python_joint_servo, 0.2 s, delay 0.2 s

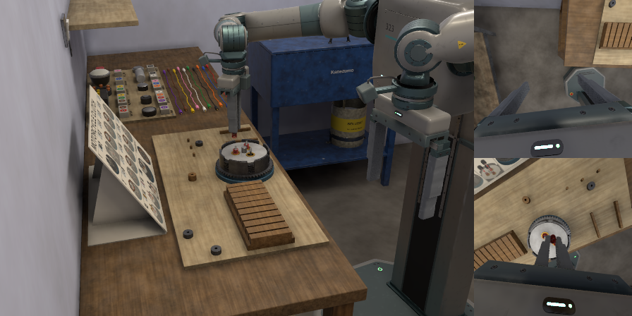R joints 71 54 -70 127 -97 100 115, 482 -265 948, 0 0 -100, -71 -71 0, 15. L joints -26 121 27 124 112 -73 45, 455 391 1080, 0 0 -100, 0 -100 0, 128. Torso joints 717. Base. Camera 1021 976 1552, -36 -81 -46, -91 41 -2
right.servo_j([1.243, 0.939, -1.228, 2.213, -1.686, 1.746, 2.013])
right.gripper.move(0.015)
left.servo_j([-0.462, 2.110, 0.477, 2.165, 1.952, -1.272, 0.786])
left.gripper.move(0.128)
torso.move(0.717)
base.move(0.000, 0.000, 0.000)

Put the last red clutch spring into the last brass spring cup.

right.servo_j([1.232, 0.821, -1.247, 2.288, -1.699, 1.771, 2.200])
right.gripper.move(0.000)
left.servo_j([-0.461, 2.110, 0.477, 2.166, 1.952, -1.272, 0.787])
